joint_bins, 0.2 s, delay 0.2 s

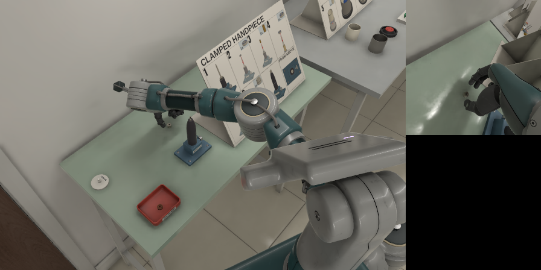R joints 91 -3 -108 43 68 -88 106, 708 2 39, -1 0 -100, 55 -84 0, 34, tips 15 22 124, 24 71 125, 6 72 125, -10 40 66, -21 39 60. Torso joints 642. Base. Camera -31 193 864, 59 -25 -77, -42 -91 -3

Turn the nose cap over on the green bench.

121 128 138 126 116 126 127 72 128 129 127 128 130 128 128 130 128 128 128 128 128 128 128 127 128 128 128
